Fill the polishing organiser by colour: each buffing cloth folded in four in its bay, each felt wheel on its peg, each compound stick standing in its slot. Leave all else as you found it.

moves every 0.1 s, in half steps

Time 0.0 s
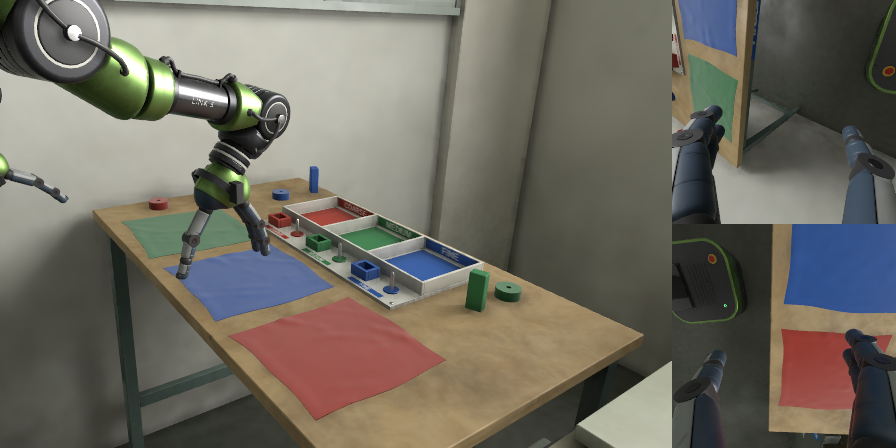C521 R459590456500600500570500571126t500425646i512574647m488574647e425504403 L364590487534588534438548438126t500575645i512426647m488426647e296519418

R500498498t500501500i500499500m500499500 L500498498t500499500i500501500m500501500
R497500497509502494500t500509500i500491500m500491500 L505500486499500502500t500491500i500509500m500509500
R496500493523502482500t500512500i500488500m500488500 L517502469495500505500t500488500i500512500m500512500
R486504466531504476500t500511500i500489500m500489500 L535506440492500508500t500489500i500511500m500511500
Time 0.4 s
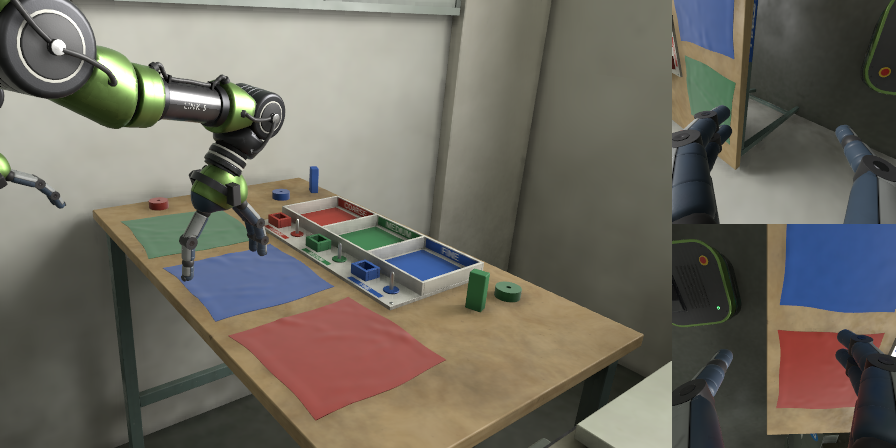C521 R459590456505600507571491570112t500435646i512564647m488564647e422507399 L366590484532589533438546437112t500566646i512436647m488436647e296519419

R472506426531504474500t500510499i500490499m500490499 L553508410486500511500t500489500i500511500m500511500
R461508386524502480500t500511500i500489500m500489500 L566510388483500516500t500489500i500511500m500511500
R453510361515500486500t500511500i500489500m500489500 L572512376480500519500t500489500i500511500m500511500
R450512349508500490500t500512500i500488500m500488500 L577512371480502519500t500489500i500511500m500511500
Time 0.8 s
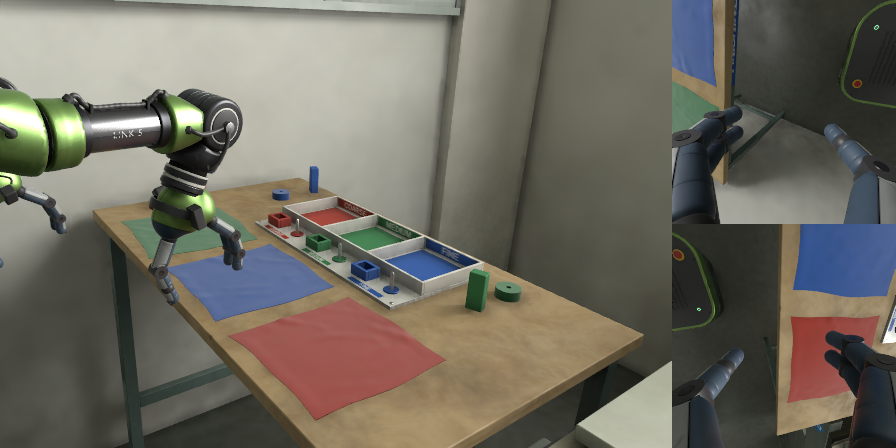C521 R453592438517597520569474567087t500447646i512551647m488551647e405520375 L377592465523594525434534433087t500553646i512448647m488448647e297520427

R450516347501498494500t500511500i500489500m500489500 L577514371478502520500t500489500i500511500m500511500
R450516347497498497500t500511500i500489500m500489500 L578514371478502520500t500489500i500511500m500511500
R448516348494498499500t500511500i500488500m500488500 L577514371478500520500t500489500i500511500m500511500
R448514348490498502500t500512500i500488500m500488500 L577512371477500518500t500489500i500512500m500512500
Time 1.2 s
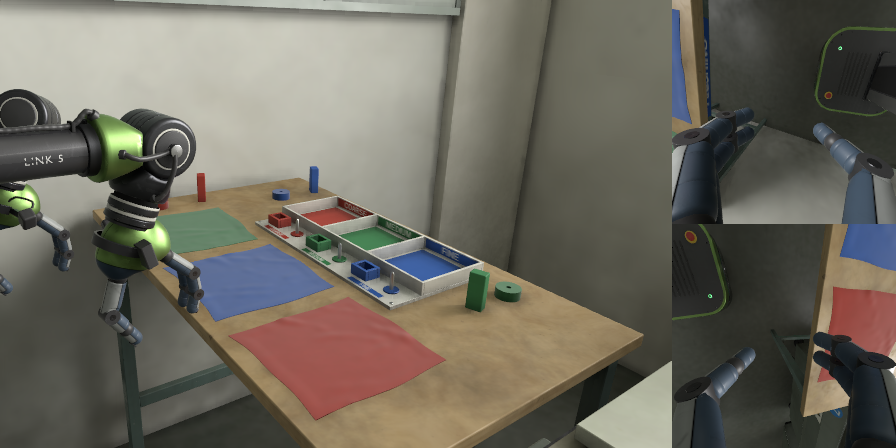C521 R444594412518596519568474568060t500461646i512538647m488538647e389522355 L390595443512598514431518430062t500540646i512461647m488461647e309522434

R448514350489498505500t500501500i500499500m500499500 L573512374477500518500t500496500i500502500m500502500
R455512369489498505500t500509498i500493499m500493499 L565510390479500515500t500491498i500507499m500507499
R463510394489498505500t500504500i500496500m500496500 L551508412484500512500t500496500i500504500m500504500
R476506432t500510498i500492499m500492499 L534504443488500509500t500491498i500507499m500507499
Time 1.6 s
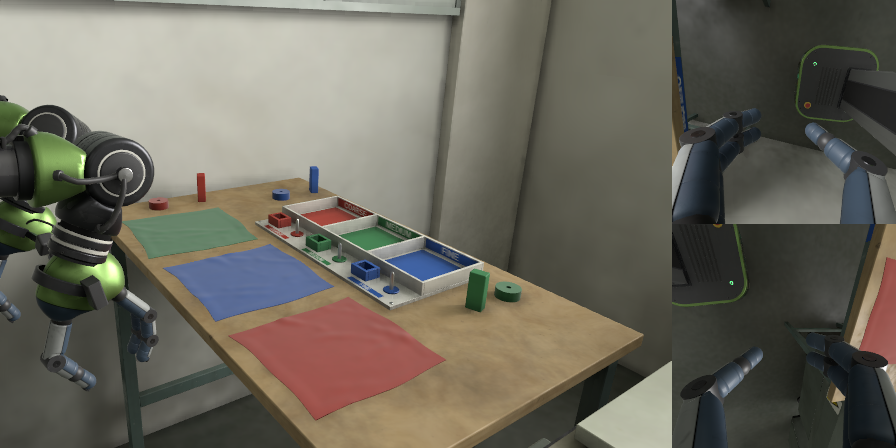C521 R437597391515598514568480571046t500468645i512531647m488531646e375520344 L400597425503600504430505429047t500532645i512468647m488468647e325521435

R485502464t500518495i500485497m500485497 L518502471t500482495i500515497m500515497
Rt500504499i500496499m500496499 L506500490t500496500i500503500m500503500
Rt500495502i500503501m500503501 Lt500505502i500498501m500498501
Lt500510503
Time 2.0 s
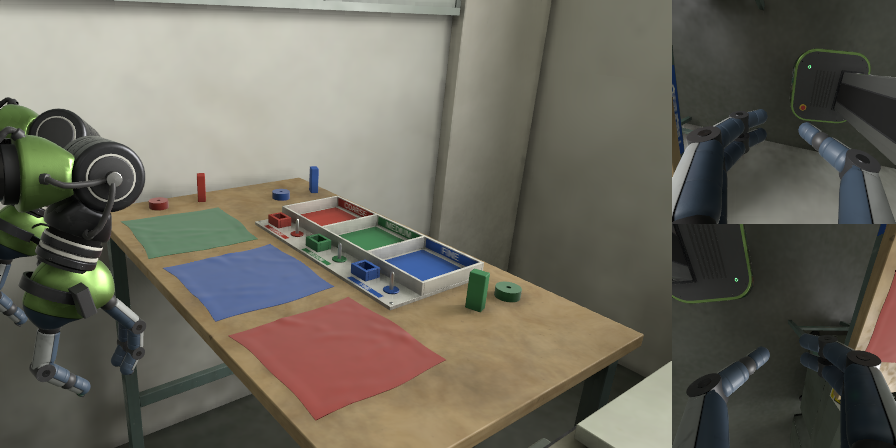C521 R436597388515598512568481571037t500473645i512527646m488527646e373519343 L402597423501600502430502429038t500527645i512472646m488472646e329521435

R498500500
hold
hold
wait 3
B505499499
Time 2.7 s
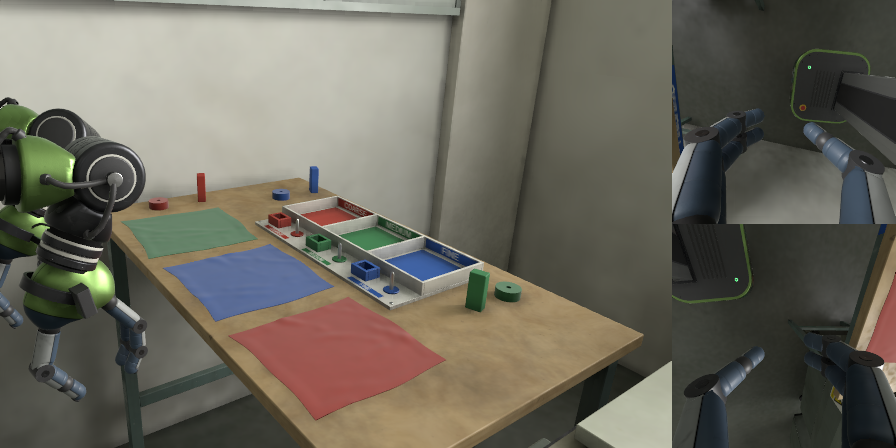C521 R436597388515598512568481571043t500469646i512530647m488530647e373519343 L402597423501600501430502429043t500531645i512470647m488470647e329521435

B512498497
L500500500 B521497495
B528495493
B536494492
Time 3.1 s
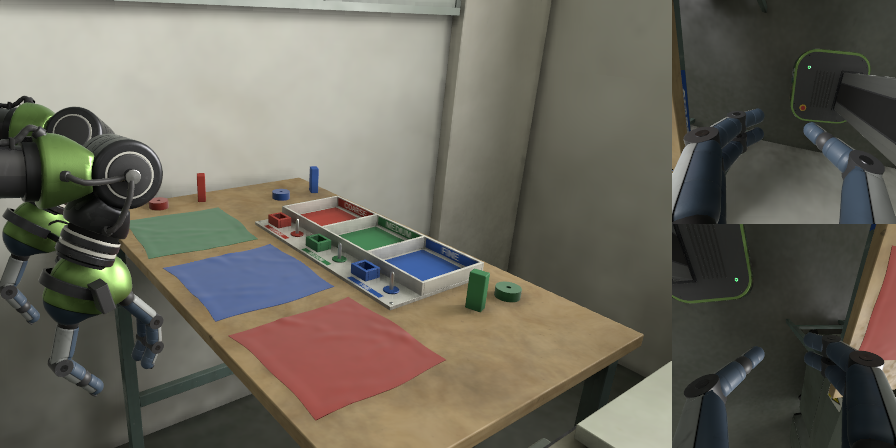C521 R442596391515598512569481570043t500469646i512530647m488530647e379519347 L408596426502600502429503430043t500531645i512470647m488470647e336521440

B543493490
B549492489
B553491487
B557490486
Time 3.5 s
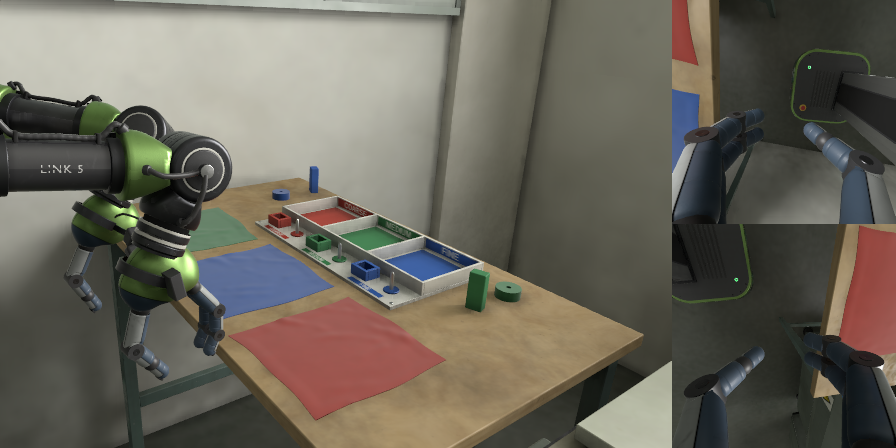C521 R457597399515598512571481568043t500469646i512530647m488530647e394519358 L424597435502600501427502432043t500531645i512470647m488470647e355521452

B560490486
B561489486
B562489485
B562489485
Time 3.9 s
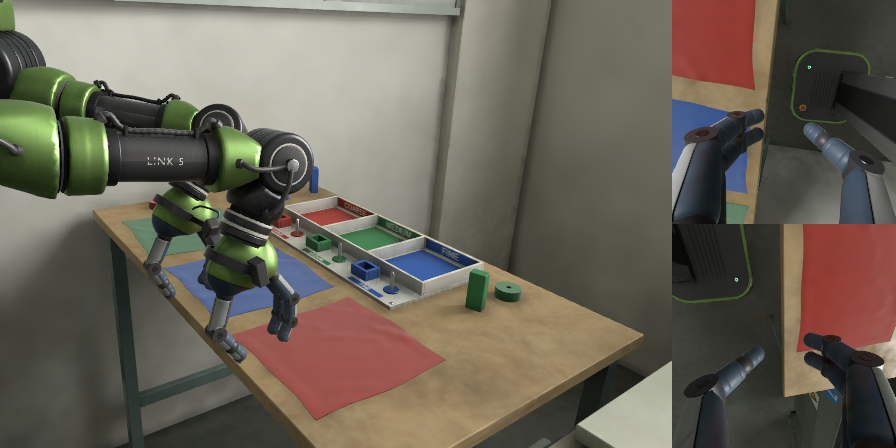C521 R479597409516598511574481565043t500469646i512530647m488530647e415519371 L447597446502600501424502435043t500531645i512470647m488470647e380521466

B561490486
B558490487
B554491487
B549492488
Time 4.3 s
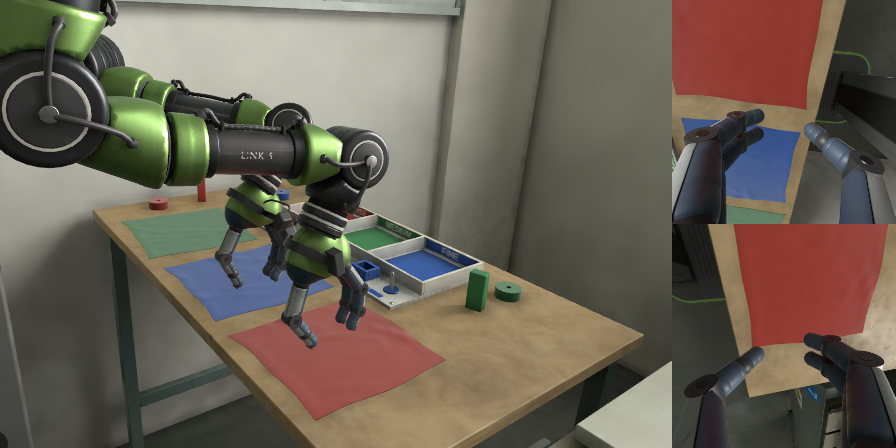C521 R504597419516598510577481561043t500469646i512530647m488530647e435519382 L474597458501600501421502439043t500531645i512470647m488470647e404521479

B544493489
B537494491
B530495493
B523496495
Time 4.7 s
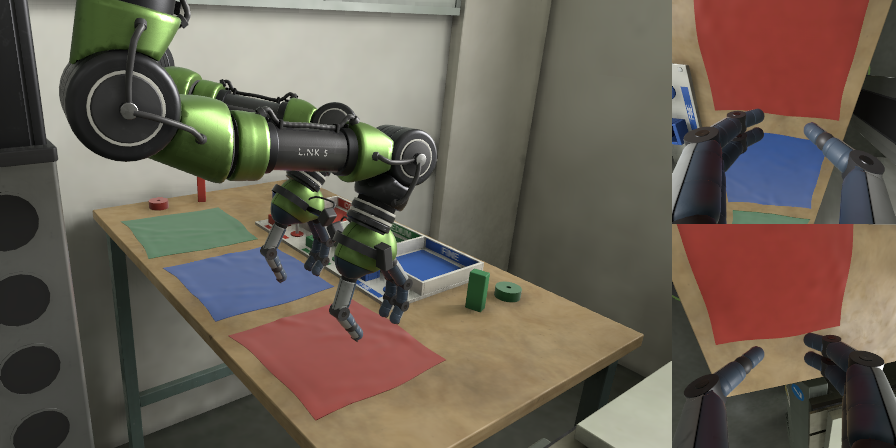C521 R519597424516598510578481559044t500469646i512530647m488530647e448519389 L490597464501600501419502441043t500531645i512470647m488470647e419521487

B515497497
hold
hold
hold
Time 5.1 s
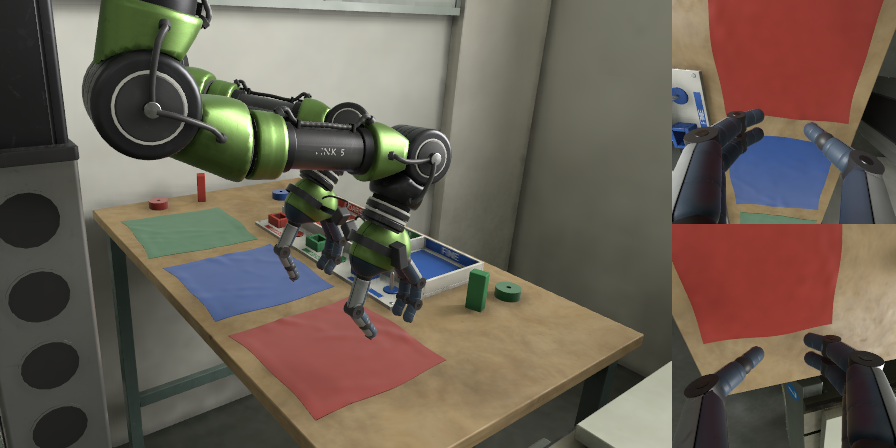C521 R522597425516598510579481559044t500469646i512530647m488530647e451519391 L493597465501600501419502442043t500531645i512470647m488470647e423521489

hold
hold
hold
L500500502
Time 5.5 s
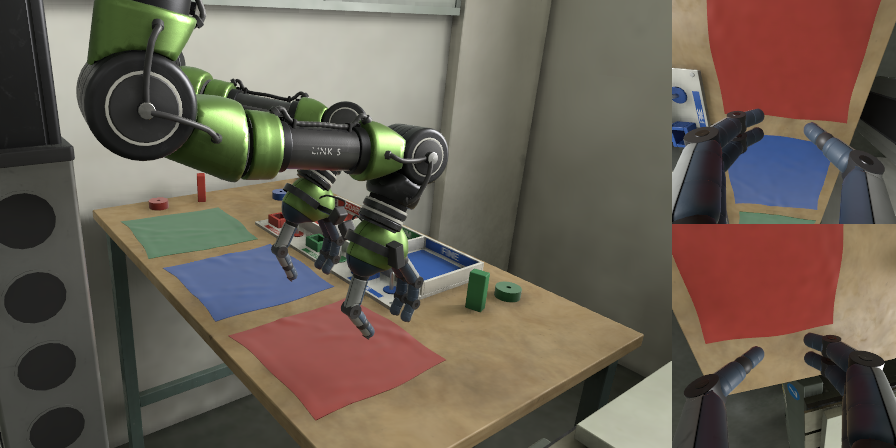C521 R521597425516598510579481559044t500469646i512530647m488530647e452519391 L493597465502600501419502442043t500531645i512470647m488470647e424521489

hold
hold
hold
R496518501497500505500 L496518501
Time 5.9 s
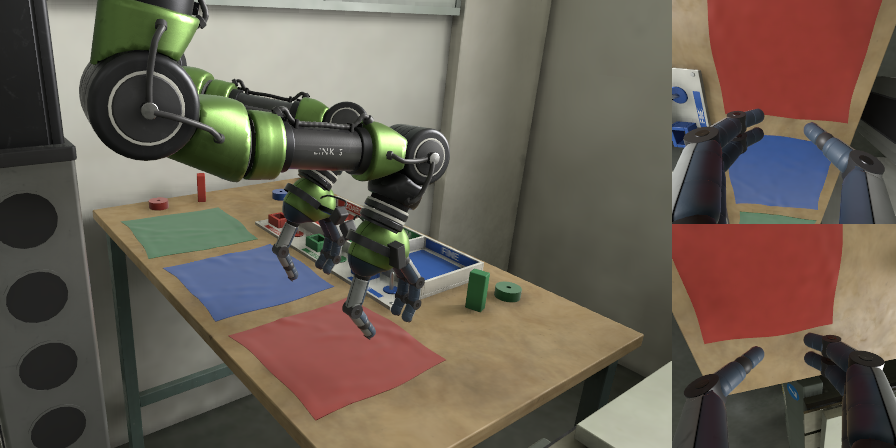C521 R522597425516598510579481559044t500469646i512530647m488530647e452519391 L493597465502600501419502441043t500531645i512470647m488470647e423521489

R497540505493500512500 L497542503
R498572509489502521500 L495574505
R498592509486502526500 L495592505
R499594506 L495594505500498498500
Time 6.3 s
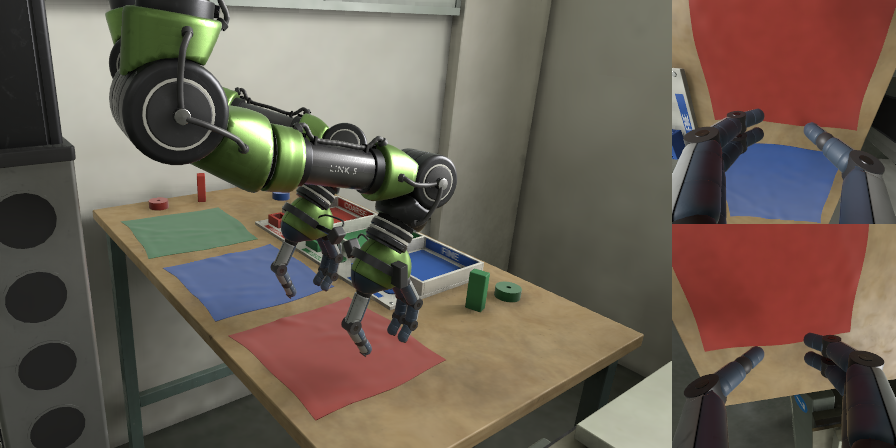C521 R521607426507600504580492559044t500469646i512530647m488530647e460521395 L492607465501600501419502441043t500531645i512470647m488470647e426520488

R499580502494500510500 L497582503
R496558501 L496560501
R496540499 L496540499
R496522499500500500500 L496520499
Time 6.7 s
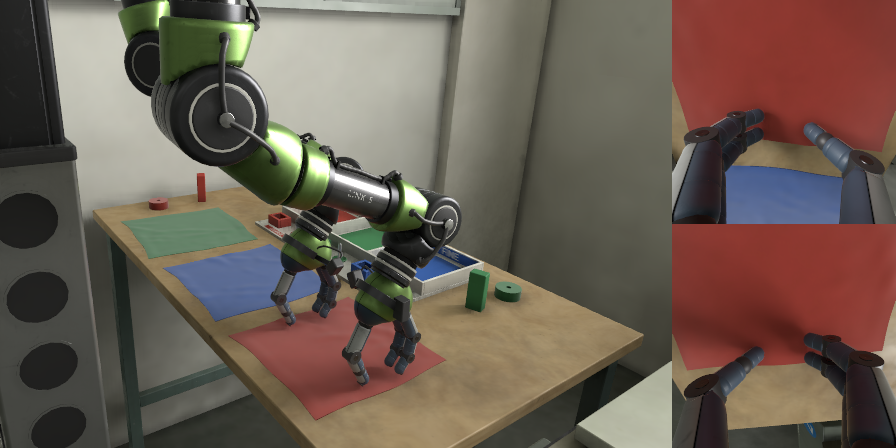C521 R521619426502600501581498559044t500469646i512530647m488530647e467522399 L492619466502600501419502441043t500531645i512470647m488470647e432519488

hold
L498506500
hold
hold
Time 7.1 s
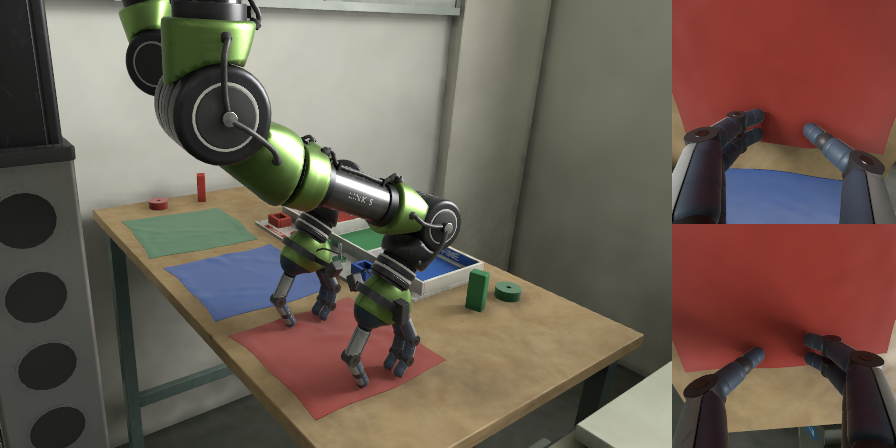C521 R521620426502600501581498559043t500470645i512530647m488530647e468522400 L492620466502600501419502441043t500530645i512470647m488470647e433519488

Rt500499500 Lt500502501
Rt500504500i500495500m500495500 Lt500496501i500505500m500505500
hold
Ri500495500m500495500 Li500505500m500505500
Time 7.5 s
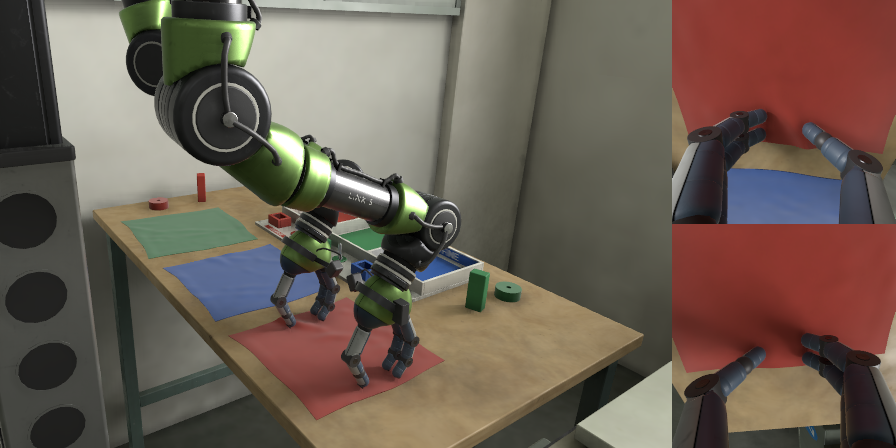C521 R521620426501600501581498559038t500471645i512526647m488527647e468522400 L492620465502600501419502441038t500529646i512474647m488474647e433519488

Rt500504501i500495500m500495500 Lt500501500i500505500m500505500
Rt500504501i500495500m500495500 Lt500501500i500505500m500505500
Rt500504500i500495500m500495500 Li500505500m500505500
Rt500502500i500495500m500495500 Li500505500m500505500
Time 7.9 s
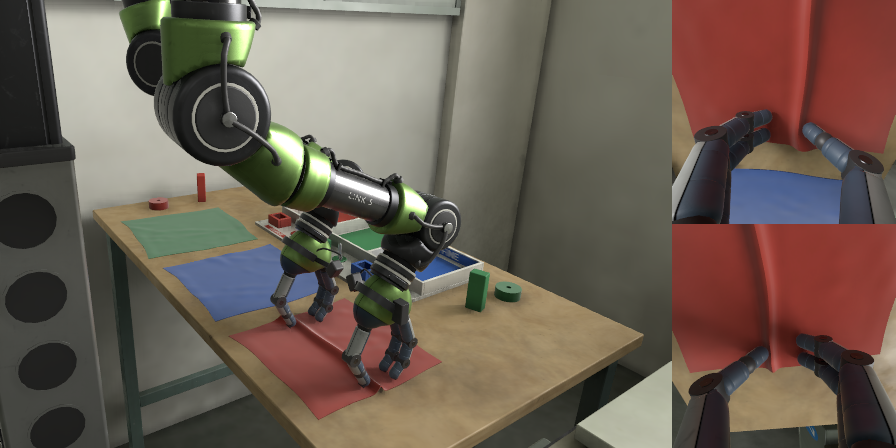C521 R521620426501600501581498559030t500474645i512521647m488521647e468522400 L492620466502600501419502441033t500530645i512479647m488479647e433519488

Rt500499500i500495500m500495500 Li500505500m500505500
Rt500499500i500495500m500495500 Li500505500m500505500
Ri500495500m500495500 Li500505500m500505500
Ri500495500m500495500 Li500505500m500505500
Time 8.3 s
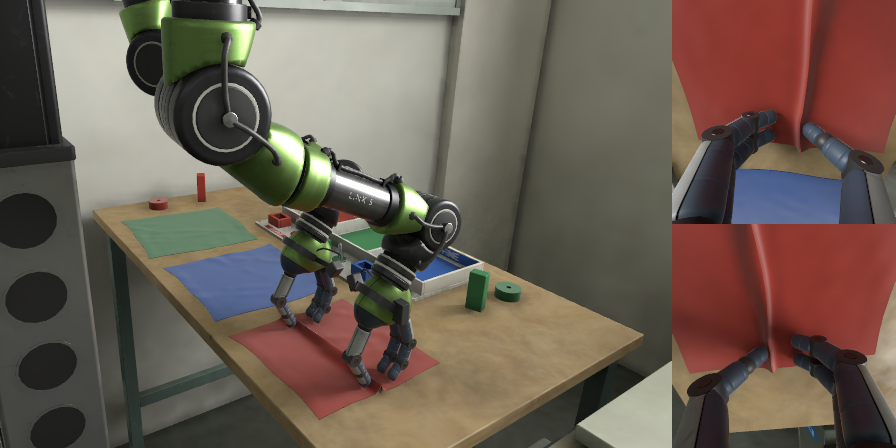C521 R521620426502600501581498559025t500473645i512516647m488516647e468522400 L492620466502600501419502441028t500530645i512485647m488484647e433519488

Rt500499501i500495500m500495500 Li500505500m500505500
Ri500495500m500495500 Li500505500m500505500
Ri500495500m500495500 Li500505500m500505500
Rt500499500i500495500m500495500 L498506500502500500500i500505500m500505500
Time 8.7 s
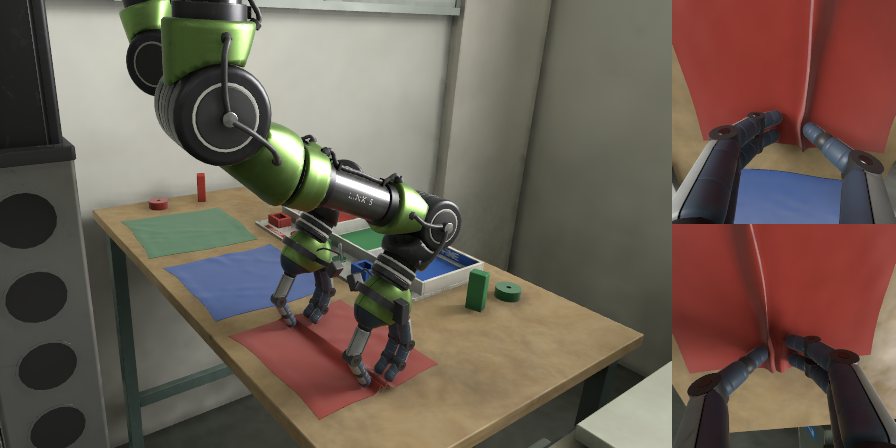C521 R521620426502600501581498559020t500473645i512510647m488511647e468522400 L492620466502600501419502441023t500530645i512490647m488489647e433519488

Ri500495500m500495500 Li500505500m500505500
Ri500495500m500495500 Li500505500m500505500
Ri500495500m500495500 Li500505500m500505500
Ri500495500m500495500 Li500505500m500505500
